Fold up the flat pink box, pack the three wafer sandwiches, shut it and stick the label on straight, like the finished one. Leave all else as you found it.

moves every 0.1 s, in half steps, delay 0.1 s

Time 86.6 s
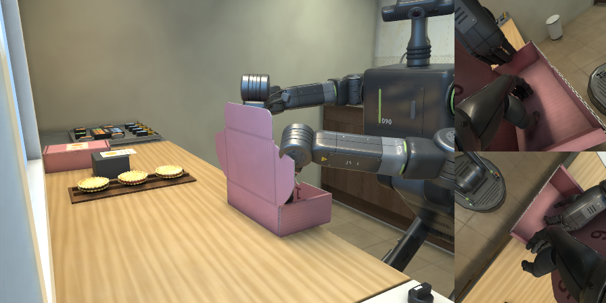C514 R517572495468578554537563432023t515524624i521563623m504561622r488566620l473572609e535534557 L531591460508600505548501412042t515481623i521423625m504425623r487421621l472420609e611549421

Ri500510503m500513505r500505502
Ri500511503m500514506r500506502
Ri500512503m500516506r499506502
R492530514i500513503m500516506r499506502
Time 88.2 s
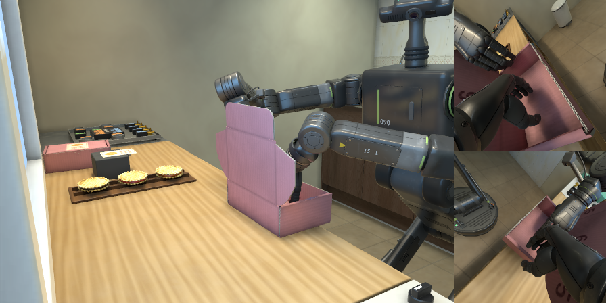C514 R517573491491598516566518427028t515526624i521568625m504571626r488568622l473570609e534541566 L534581458491599495552501414055t515488625i521418626m504418625r487417621l472415609e620545412

R504548500t500501500i500498500m500497500r500497500l500498500 L539404471504480500500t500496500i500502500m500501500r500502500l501502500e535454469
R502530501t499503500i500496500m500495500r500494500l500495500 L534412460512454498500t501490500i500505500m500503500
Rt499502500i500497500m500495500l500495500 L529414453518430499500t500497500i500501500m500501500
R502504501500500500500t500503500i500496500m500495500r500494500l500495500 L526418455518420499500t500502500i500501500m500501500
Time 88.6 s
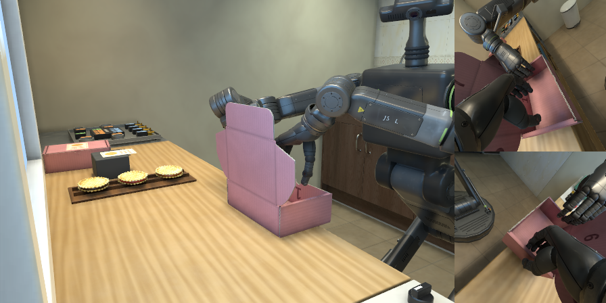C514 R517580491493599512568513428021t515529624i521564625m504566625r487564622l473566609e535545567 L540562452492600498568504427049t515483624i521420626m504419625r487418621l473417609e629536405

Rt500503500i500496500m500495500r500494500l500495500 L522420453518418499500i500499500m500501500
Rt500503500i500496500m500495500r500494500l500495500 L520418454520418500500t500502500
Rt500503500i500496500m500495500r500494500l500495500 L515426450520420498500
R502500501t500503500i500496500m500495500r500494500l500495500 L507436444519424497500e521462492
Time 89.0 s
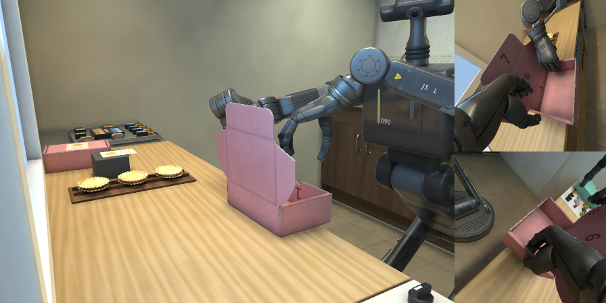C514 R517581491494599512568513428012t515533624i521559625m504560625r487557622l472560609e535545567 L545546443491599506596511475052t515487624i521420626m504420625r487419622l473417609e638529400

Rt500499500i500501500m500495500l500495500 L494448437516428498500e511466496
Ri500501500m500495500l500495500 L482460431515432500500e497474501
R501500503m500495500 L474472428513438499500e489484504
Rt501509498i500496499m500498499l500499500 L470478428513446499500e483484508
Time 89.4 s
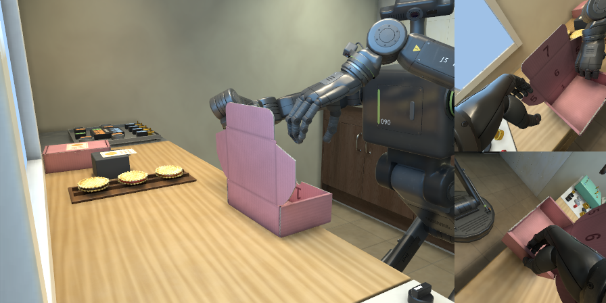C514 R517581491494599512568513428010t515532624i521559625m504554626r487552622l472554609e535545567 L543537430487598513596510524052t515486624i521420626m504420625r487419622l473417609e638524400

Rt503525490i499487495m500495496 L474484443509458499500
Rt505539481i499480491m501491494 L484490465504474500500
Rt505539478i499478489m501488493 L495498487501488498500
Rt504537479 L499498497
